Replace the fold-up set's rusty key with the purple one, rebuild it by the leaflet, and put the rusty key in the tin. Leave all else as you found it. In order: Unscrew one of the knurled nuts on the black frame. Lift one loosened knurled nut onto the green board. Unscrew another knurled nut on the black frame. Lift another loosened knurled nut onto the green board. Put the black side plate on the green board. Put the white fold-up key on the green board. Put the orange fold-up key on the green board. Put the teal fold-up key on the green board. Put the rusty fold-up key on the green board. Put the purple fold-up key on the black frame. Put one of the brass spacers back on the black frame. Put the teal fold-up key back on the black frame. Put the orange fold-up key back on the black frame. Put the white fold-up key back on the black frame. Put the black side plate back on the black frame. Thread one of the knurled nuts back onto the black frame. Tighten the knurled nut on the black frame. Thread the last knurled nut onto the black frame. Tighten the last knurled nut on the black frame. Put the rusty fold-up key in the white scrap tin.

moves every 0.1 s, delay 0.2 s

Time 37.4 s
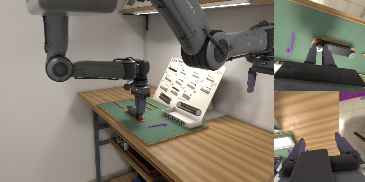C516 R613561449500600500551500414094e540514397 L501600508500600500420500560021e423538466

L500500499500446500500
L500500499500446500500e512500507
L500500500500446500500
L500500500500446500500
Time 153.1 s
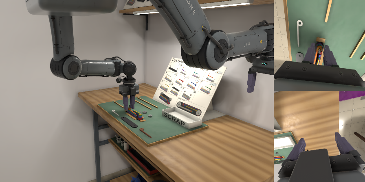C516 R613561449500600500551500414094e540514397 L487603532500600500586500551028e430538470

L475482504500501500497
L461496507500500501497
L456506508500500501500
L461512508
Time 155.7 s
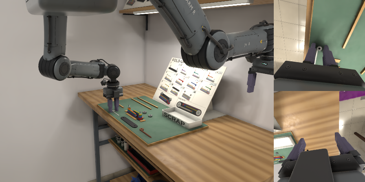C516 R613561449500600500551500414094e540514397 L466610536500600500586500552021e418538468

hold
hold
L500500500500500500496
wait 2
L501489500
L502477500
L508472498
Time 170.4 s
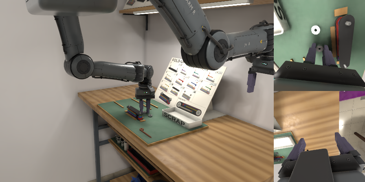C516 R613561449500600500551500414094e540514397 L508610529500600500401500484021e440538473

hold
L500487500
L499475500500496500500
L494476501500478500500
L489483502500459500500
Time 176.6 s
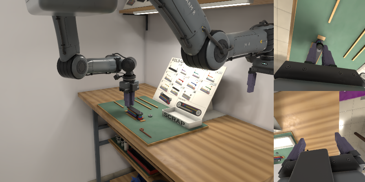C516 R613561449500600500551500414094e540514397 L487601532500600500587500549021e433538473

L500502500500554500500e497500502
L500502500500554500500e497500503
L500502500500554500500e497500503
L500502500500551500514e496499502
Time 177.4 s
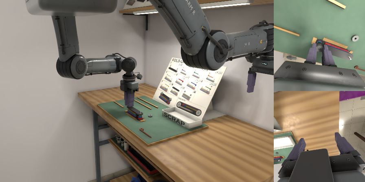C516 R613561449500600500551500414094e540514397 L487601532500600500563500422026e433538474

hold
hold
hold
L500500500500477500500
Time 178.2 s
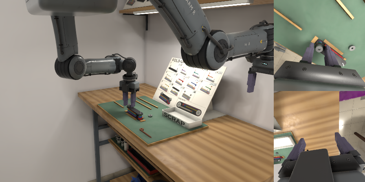C516 R613561449500600500551500414094e540514397 L487601532499600500594500467035e431539471

L499500500501446500500
L499500500500446500500
L500500500500446500500
L501499500501446500500
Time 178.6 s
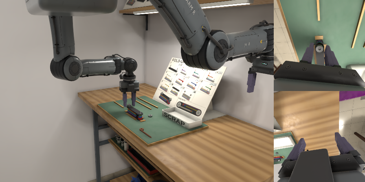C516 R613561449500600500551500414094e540514397 L487601532500600499587500548035e429539467

L500500500501446500500
L500500500500446500500
L500500500500446500500
L500500500500446500500
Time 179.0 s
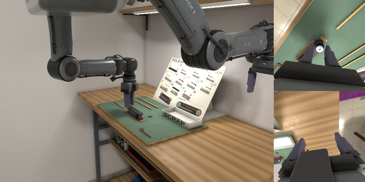C516 R613561449500600500551500414094e540514397 L487601532500600500512500599035e427538465

L500500501500446500500
L500500501500447500500
L500500500500446500500
L500499500500446500500
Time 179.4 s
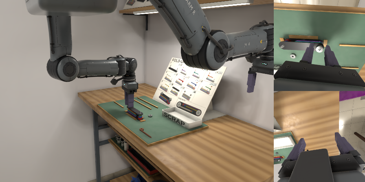C516 R613561449500600500551500414094e540514397 L487601532501600500443501582035e427538465

L501499500500446501500
L500500500500446501500
L500500500500446500500
L500500500500446500500
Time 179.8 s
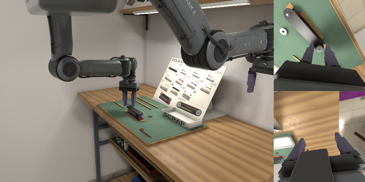C516 R613561449500600500551500414094e540514397 L487601532500600500401500513035e428539467

L500500500500447500500e511500510
L500500501500446500500
L500500500500446500500
L500500500500446501500e506499507
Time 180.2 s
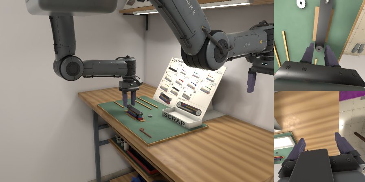C516 R613561449500600500551500414094e540514397 L487601532501600500424501435035e432539470

L500500500500446501500e502499505
L499500500500446500500e501500503
L500500500500446500500e499501501
L500500500500446500500e498500501
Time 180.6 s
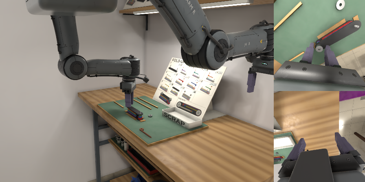C516 R613561449500600500551500414094e540514397 L487601532500600501497501400035e434538472

L499500500500445500500e499500501
L500500500500445500500e500500501
L501500500500450500482e500500501
L500500500500469500500
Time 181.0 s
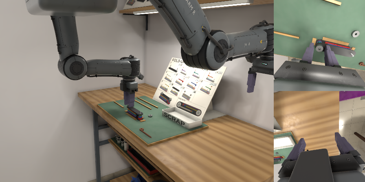C516 R613561449500600500551500414094e540514397 L487601532500600500572500431035e434538473

L500500500500489500500
hold
hold
hold
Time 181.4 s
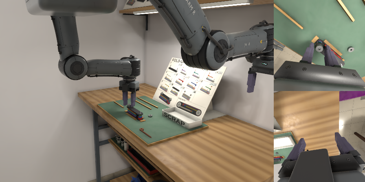C516 R613561449500600500551500414094e540514397 L487601532500600500589500454021e434538473

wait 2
L500500500500524500500
L500500500500547500500
L500500500500554500500
L500500500500554500500
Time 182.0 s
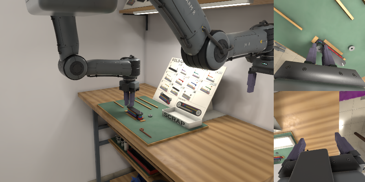C516 R613561449500600500551500414094e540514397 L487601532499600500574500433021e432538472

L500500500500554500500
L500500500500554499500
L500500500500554499500
L500500500500554500500
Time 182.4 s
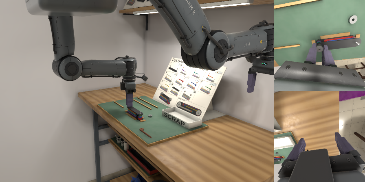C516 R613561449500600500551500414094e540514397 L487601532500600500490500401021e428539468

L500500500500554501500
L500500500500554500500
L500500500500554500500
L500500500500554500500
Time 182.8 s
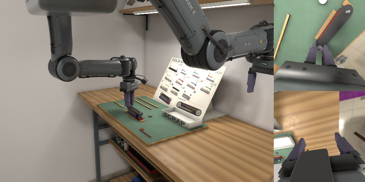C516 R613561449500600500551500414094e540514397 L487601532500600500426500433021e427539466

L500500500500554500500
L500500500500554500500
L500500500500554501500
L500500500500554501500
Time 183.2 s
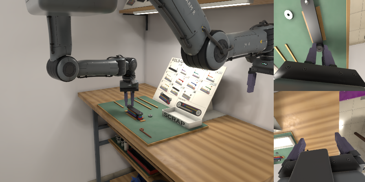C516 R613561449500600500551500414094e540514397 L487601532501600500400501510021e427539465

L500500500500554500500
L500500500500554500500
L500500500500554500500
L500500500500554500500e508500508
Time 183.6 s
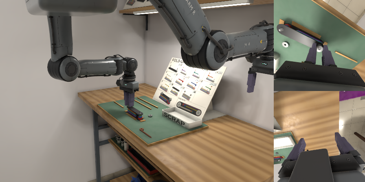C516 R613561449500600500551500414094e540514397 L487601532500600500441500581021e428539466

L500500500500554500500
L500500500500554500500
L500500500500554500500
L500500500500554500500
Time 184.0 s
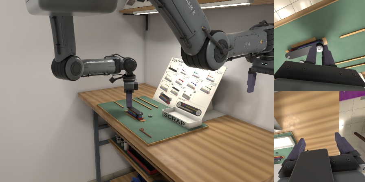C516 R613561449500600500551500414094e540514397 L487601532500600500530500595021e431539469

L500500500500554500500
L500500500500554500500e501499507
L500500500501554500500e497500501
L500500500501554500500e497500500
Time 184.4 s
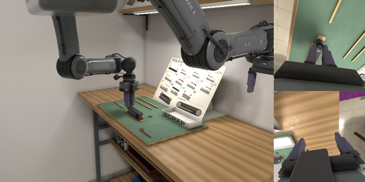C516 R613561449500600500551500414094e540514397 L487601532500600499586500551021e434538474

L500500500500554500500e500500501
L500500500500554500500e500499500
L500500500500554500500e499500499
L500500500500551500514e500499500
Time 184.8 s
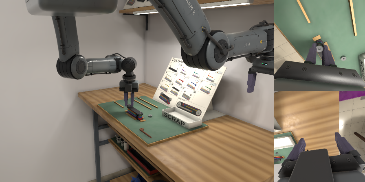C516 R613561449500600500551500414094e540514397 L487601532500600500596500471021e433538474

L500500500500532500500
L500500500500511500500
hold
hold
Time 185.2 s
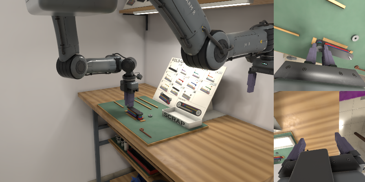C516 R613561449500600500551500414094e540514397 L487601532500600500563500422021e433538474

hold
hold
hold
L500500500500477500500
L500500500500453500500
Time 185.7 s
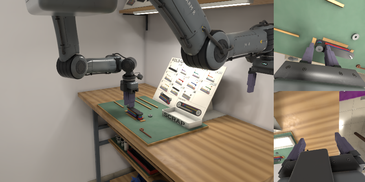C516 R613561449500600500551500414094e540514397 L487601532500600500563500422035e433538474

L500500499500446500500
L500500500500446500500
L500500500500446500500
L500500500500446500500
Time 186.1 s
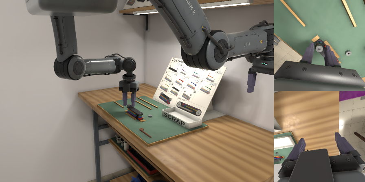C516 R613561449500600500551500414094e540514397 L487601532500600500599500488035e431539470

L500500500501446500500
L500500500501446500500
L499500500500446500500
L500500500500446500500
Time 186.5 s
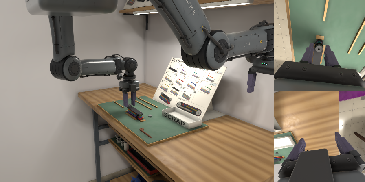C516 R613561449500600500551500414094e540514397 L487601532500600500576500566035e428539466

L501500500500446500500
L500500500500446500500
L500500500500446500500
L500500500500447501500
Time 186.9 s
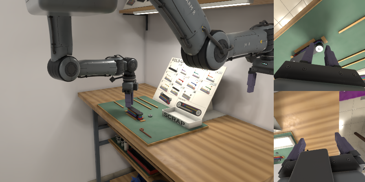C516 R613561449500600500551500414094e540514397 L487601532500600500502500600035e427539465

L500500500500446501500
L500500501500446500500
L500500500500446500500
L500500500500446500500
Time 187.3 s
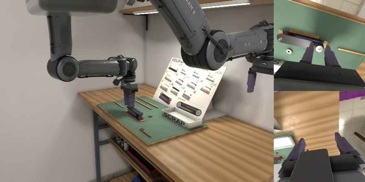C516 R613561449500600500551500414094e540514397 L487601532500600500420501560035e427539466

L500500500500446500500
L500500500500447500500
L500500500500446501500
L500500500500446501500
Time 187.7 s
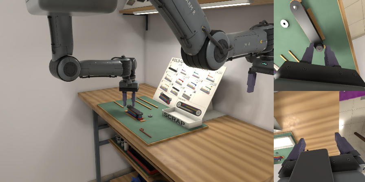C516 R613561449500600500551500414094e540514397 L487601532501600500400501492035e428539467

L500499501500446500500e511499510
L500500500500446500500
L501500500500446500500
L500500500500446501500e504500505
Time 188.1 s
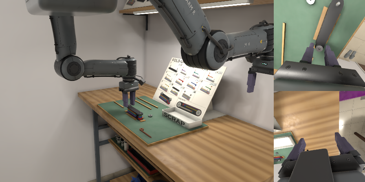C516 R613561449500600500551500414094e540514397 L487601532501600500439501421035e433538471

L500500500500446501500e499500504
L499500500500446500500e499500502
L500500500500446500500e500500500
L500500500500446500500e499500500
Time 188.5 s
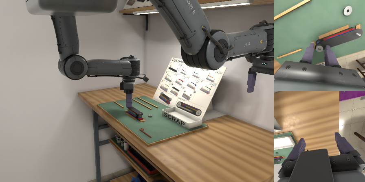C516 R613561449500600500551500414094e540514397 L487601532500600500528500404035e434538472

L500500500500446500500e499500501
L500500500500449500500e500500501
L500500500500468500500
hold
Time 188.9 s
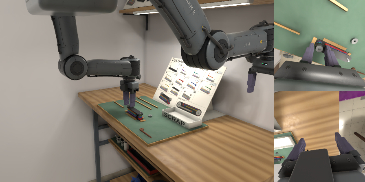C516 R613561449500600500551500414094e540514397 L487601532500600500584500445035e434538473

hold
L500500500500500500482
hold
hold
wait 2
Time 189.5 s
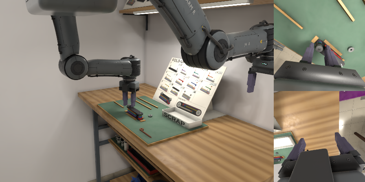C516 R613561449500600500551500414094e540514397 L487601532500600500589500453035e434538473

hold
hold
hold
L500500500500523500500
L500500500500547500500
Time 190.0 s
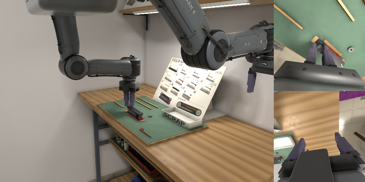C516 R613561449500600500551500414094e540514397 L487601532500600500588500453021e434538473

L500500500500554500500
L500500500500554500500
L500500500500554500500
L500500500500554500500
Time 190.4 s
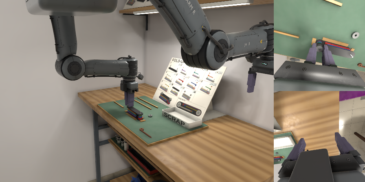C516 R613561449500600500551500414094e540514397 L487601532500600500531500405021e430538470

L500500500500554500500
L500500500500554499500
L500500500500554500500
L500500500500554500500
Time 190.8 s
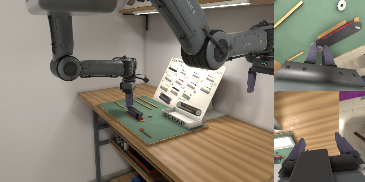C516 R613561449500600500551500414094e540514397 L487601532500600500460500409021e427538467

L500500500500554500500
L500500500500554500500
L500500500500554500500
L500500500500554500500
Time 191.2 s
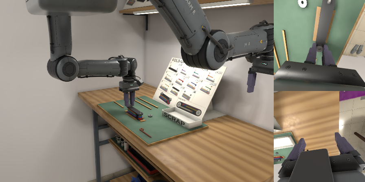C516 R613561449500600500551500414094e540514397 L487601532500600500405500469021e426538465

L500500500500554500500
L500500500500554500500
L500500500500554500500
L500500500500554500500
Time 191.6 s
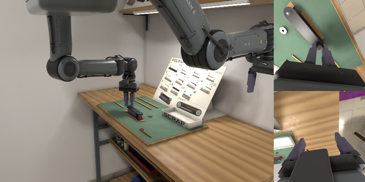C516 R613561449500600500551500414094e540514397 L487601532501600500419500558021e427538465

L500500500500554500500
L500500500500554500500
L500500500500554500500e508500511
L500500500500554500500
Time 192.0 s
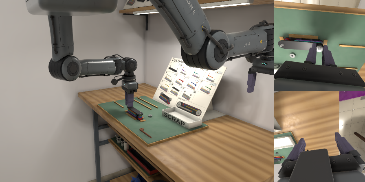C516 R613561449500600500551500414094e540514397 L487601532500600500478500598021e429538467

L500500500500554500500
L500500500500554500500
L500500500500554500500
L500500500501554500500e500500506
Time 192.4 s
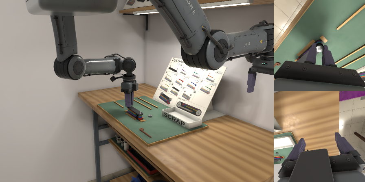C516 R613561449500600500551500414094e540514397 L487601532500600499558500581021e433538472

L500500501501554500500e497501500
L500500500500554500500e498500500
L500500500500554500500e499499501
L500500500500555500500e499500500
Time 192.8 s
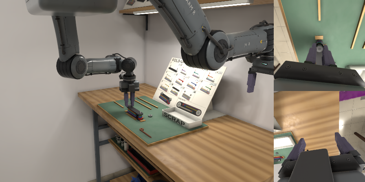C516 R613561449500600500551500414094e540514397 L487601532500600500600500501021e433538474

L500500500500554500500e499500499
L500500500500550500514e500500501
L499500500500531500500
L499500500500511500500
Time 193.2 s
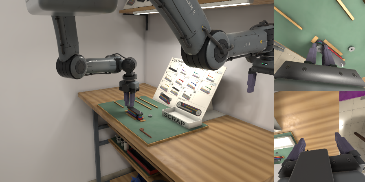C516 R613561449500600500551500414094e540514397 L487601532500600500570500428021e432538474

hold
hold
hold
L501500500
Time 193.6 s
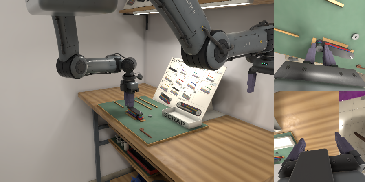C516 R613561449500600500551500414094e540514397 L487601532500600500562500422035e432538475

hold
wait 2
L500500500500477500500
L500500500500453500500
L500500499500446500500
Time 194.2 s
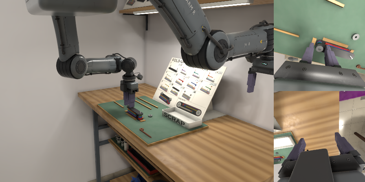C516 R613561449500600500551500414094e540514397 L487601532500600500566500425035e432538474

L500500500500446500500
L500500500500446500500
L499500500500446500500
L500500500501446500500
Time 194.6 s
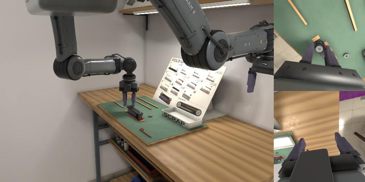C516 R613561449500600500551500414094e540514397 L487601532500600499600500498035e430539469

L500500500501447501500
L500500500500446500500
L500500500500446500500
L500500500500446500500
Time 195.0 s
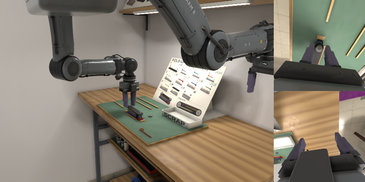C516 R613561449500600500551500414094e540514397 L487601532500600500569501573035e428539466

L500500501500446500500
L500500500500446500500
L500500500500446501500
L500500500500446501500
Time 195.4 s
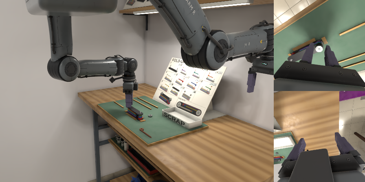C516 R613561449500600500551500414094e540514397 L487601532501600499482501598035e427538465

L500500500501446500500
L500500500501446500500
L500500500500446500500
L501499501500446500500
